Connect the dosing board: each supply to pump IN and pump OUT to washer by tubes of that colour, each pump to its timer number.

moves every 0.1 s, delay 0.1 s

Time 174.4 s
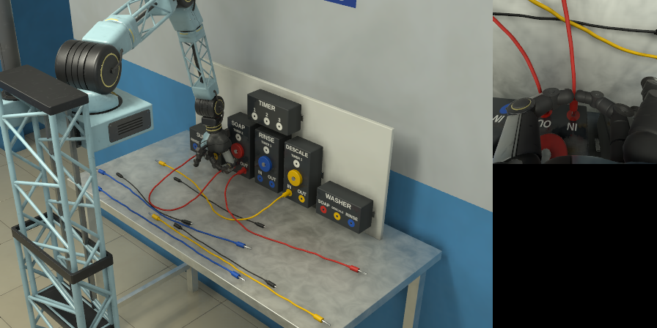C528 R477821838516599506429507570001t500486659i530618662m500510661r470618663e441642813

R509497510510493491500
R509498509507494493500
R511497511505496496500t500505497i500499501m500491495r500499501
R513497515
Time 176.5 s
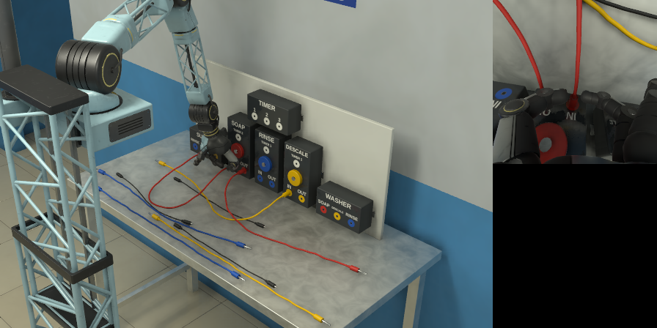C528 R480819841527594521423507564020t500477658i530625657m500520660r470624657e438643815

R486484485
R487486486
R490490488
R495494494
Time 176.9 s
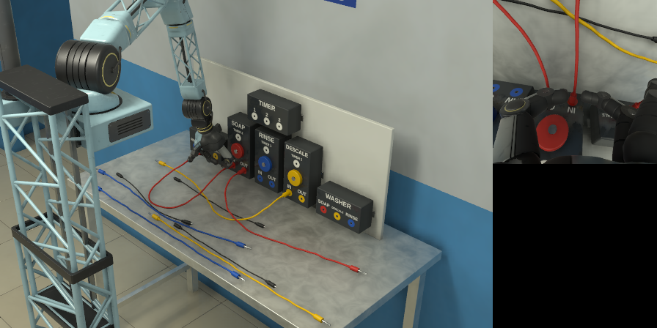C528 R474812835527594521423507564019t500478658i530625657m500520660r470624657e434634814

hold
hold
hold
hold
R500499499500495500500
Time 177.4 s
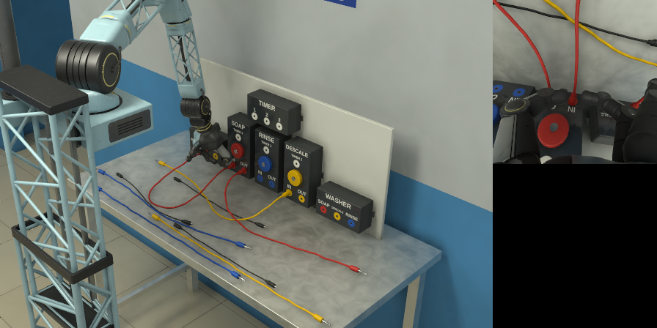C528 R474812834527594521423508564019t500478658i530625657m500520660r470624657e434634814

R500497499500490500500
R500495499500484500500e523493489
R499495501500479500500e527493487
R490496509500476502500e522494489
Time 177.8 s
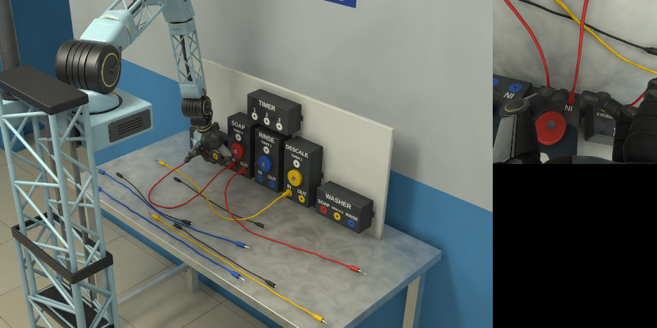C528 R473811834523594525414508550019t500478658i530625657m500520660r470624657e441631810

R478498517498476503500e513496493
R465501527497478504500e504499498
R456504534496479504500e499502501
R452505537496478504500
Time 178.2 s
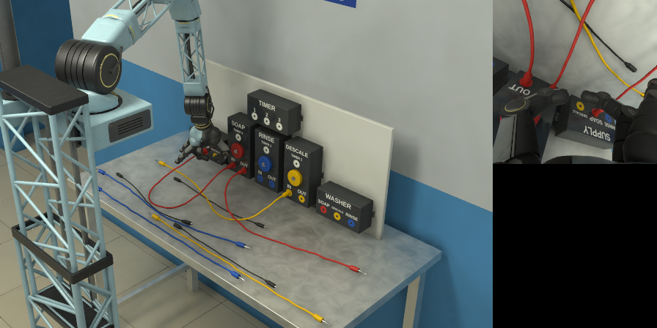C528 R462810843510596528402505517019t500478658i530625657m500520660r470624657e443631810

R452504537496477504500
R454502536495475504500
R456501535495474503500
R459501533495472502500
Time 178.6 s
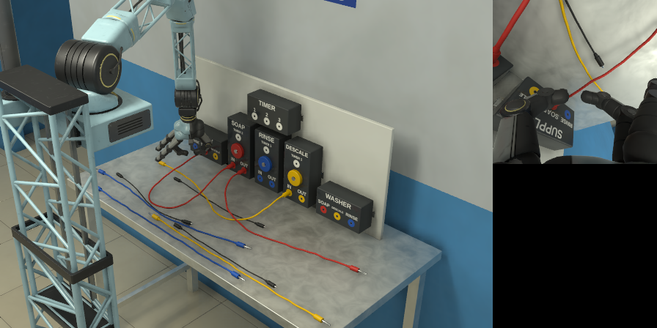C528 R442812858497598522402501482019t500478658i530625657m500520660r470624657e443634810

R461501531495472502500
R463500530496472502500
R464501528496472502500
R468503526496475502500
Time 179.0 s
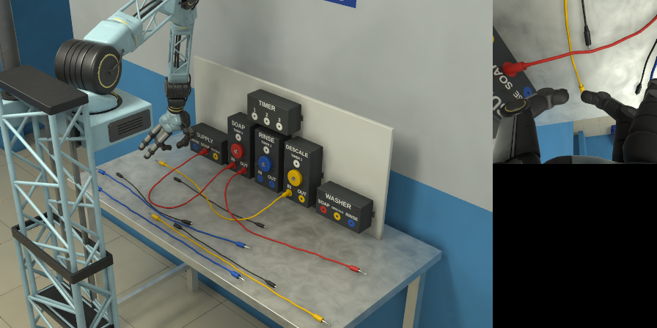C528 R427813869489599513415497448019t500478658i530625657m500520660r470624657e448641810

R472506522497479501500e498528505
R483515513499488501500e493524506
R492521504e495523505
R499516499500499500500
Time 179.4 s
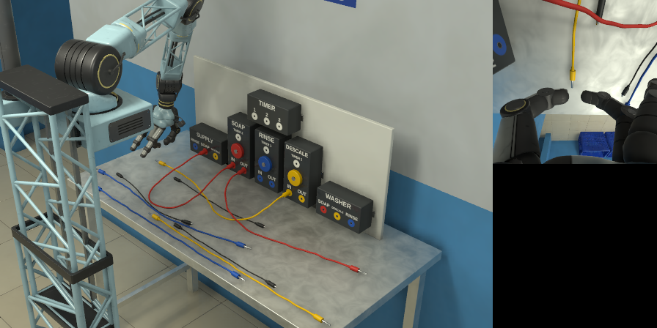C528 R415817878485599504434493425019t500478658i530625657m500520660r470624657e447656812

hold
hold
R499499500
hold
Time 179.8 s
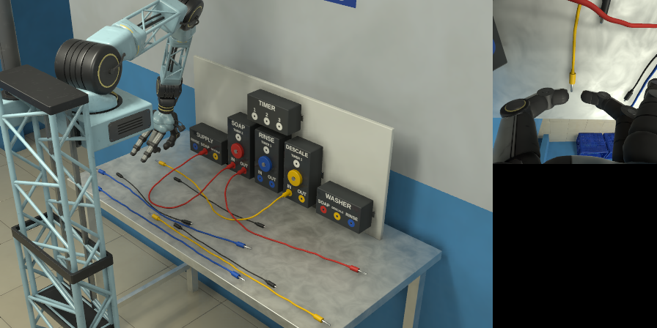C528 R415820878485599504435493424019t500478658i530625657m500520660r470624657e447657812

hold
hold
R503509498500501500500
R505520496
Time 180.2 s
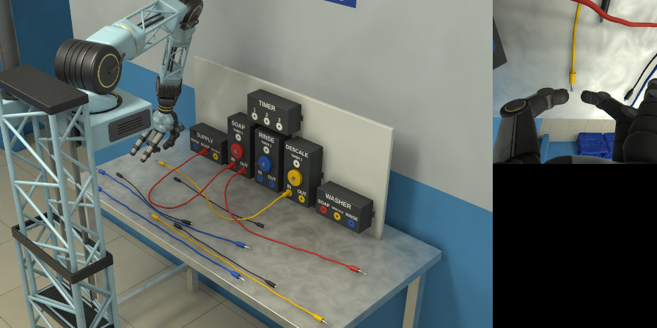C528 R415820878486599504435493424019t500478658i530625657m500520660r470625657e447658812

R507527494500501501500
R507527494
R505523495
R502519497
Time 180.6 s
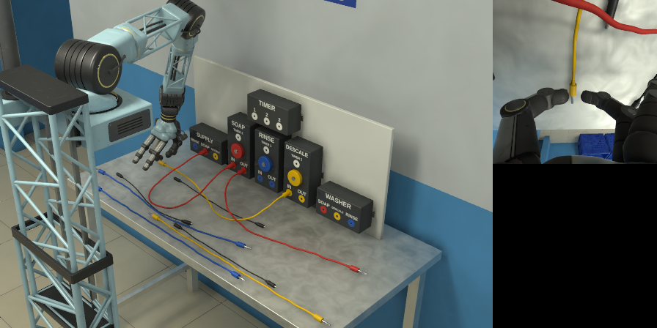C528 R418831876485599504434492425019t500478658i530625657m500520660r470624657e449668812

R501516499
R501514500
hold
R500502500
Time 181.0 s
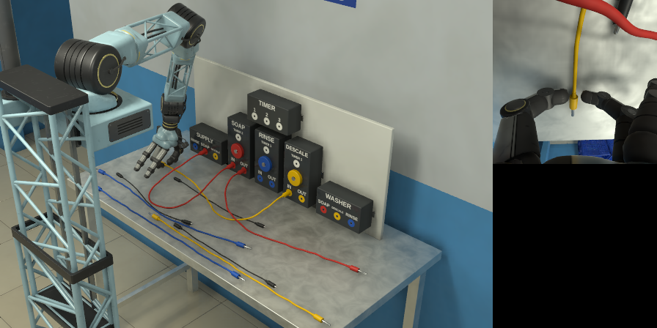C528 R418837876485599504434493425019t500478657i530625657m500520660r470624657e449673812

hold
Rt500501501m500498500
Rt500504501m500495500
Rm500495500
